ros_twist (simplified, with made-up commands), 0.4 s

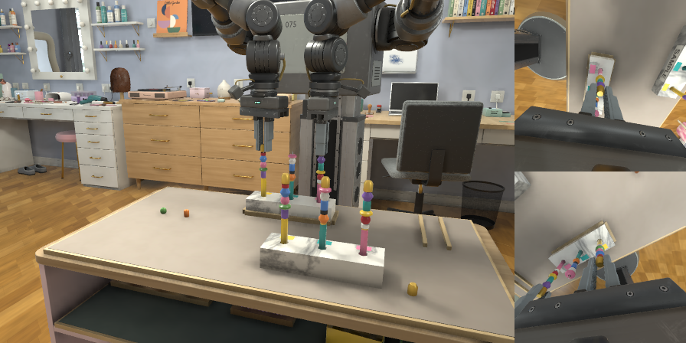R 429 1 180, -2 0 -100, -13 -99 0, 14. L 406 140 181, 0 0 -100, 99 10 0, 14. Base. Camera 1245 423 355, -85 -46 -25, -48 88 0

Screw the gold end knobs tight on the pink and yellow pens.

right_twist: {linear: {x: -0.002, y: 0.000, z: 0.000}, angular: {x: -0.04, y: -0.02, z: -2.15}}
right_gripper: {position: 0.010}
left_twist: {linear: {x: 0.000, y: 0.000, z: 0.000}, angular: {x: 0.00, y: 0.00, z: -2.15}}
left_gripper: {position: 0.010}
cmd_vel: {linear: {x: 0.000, y: 0.000}, angular: {z: 0.000}}
